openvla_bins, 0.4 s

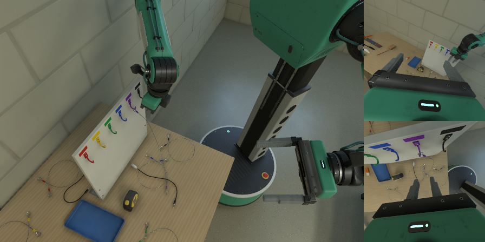R -105 -32 831, -25 51 82, 41 -71 57, 30. L 180 105 513, -98 6 19, 5 -86 52, 110. Base. Camera 1778, 6 -60 -80

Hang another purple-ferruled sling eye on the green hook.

135 128 123 128 128 128 70 128 128 128 128 128 128 255 128 128 128
